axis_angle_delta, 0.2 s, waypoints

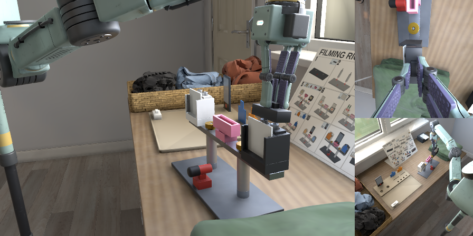R 729 -408 236, -13 -6 -99, 98 15 -14, 11. Base. Camera 464 -927 376, 17 94 -29, 98 -19 -5

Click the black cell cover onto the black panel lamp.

position: 0.1 -0.1 -0.5; gripper: 0.0
base: 0.0 0.0 0.0
